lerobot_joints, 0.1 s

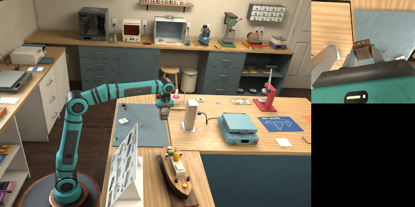R joints -17 7 82 0 91 -88, 701 199 189, 0 0 -100, -96 -27 0, 44. Base. Camera 537 -1240 1127, 6 86 -51, 100 -4 6
{"j1.pos": -17.2, "j2.pos": 7.2, "j3.pos": 82.0, "j4.pos": 0.2, "j5.pos": 90.6, "j6.pos": -88.4, "grip.pos": 40, "forward.pos": 0.0, "left.pos": 0.0, "turn_left.pos": 0.0}

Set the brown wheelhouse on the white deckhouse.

{"j1.pos": -10.4, "j2.pos": 6.8, "j3.pos": 80.4, "j4.pos": 0.1, "j5.pos": 92.8, "j6.pos": -94.2, "grip.pos": 36, "forward.pos": 0.0, "left.pos": 0.2, "turn_left.pos": 0.0}
